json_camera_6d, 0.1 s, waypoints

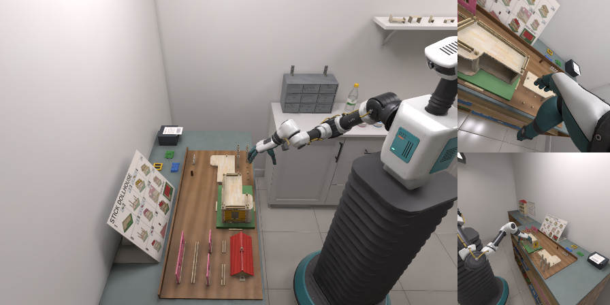R 164 46 1423, -1 77 64, -99 -8 8, 96, tips 15 -12 123, 21 106 124, 4 106 125, -13 107 122, -28 104 103. Base. Camera 1119, 0 -77 -63
{"arm": {"position": [0.164, 0.046, 1.423], "rotation": [-0.112, 0.638, -0.762, -0.994, -0.077, 0.082], "gripper": 0.096, "thumb": [0.015, -0.012, 0.123], "index": [0.021, 0.106, 0.124], "middle": [0.004, 0.106, 0.125], "ring": [-0.013, 0.107, 0.122], "little": [-0.028, 0.104, 0.103]}, "base": [0.000, 0.000, 0.000]}

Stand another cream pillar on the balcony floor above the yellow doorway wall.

{"arm": {"position": [0.161, 0.048, 1.422], "rotation": [-0.120, 0.637, -0.762, -0.993, -0.076, 0.092], "gripper": 0.096, "thumb": [0.015, -0.011, 0.123], "index": [0.021, 0.107, 0.124], "middle": [0.004, 0.107, 0.125], "ring": [-0.013, 0.107, 0.122], "little": [-0.028, 0.104, 0.103]}, "base": [-0.034, -0.001, -0.036]}
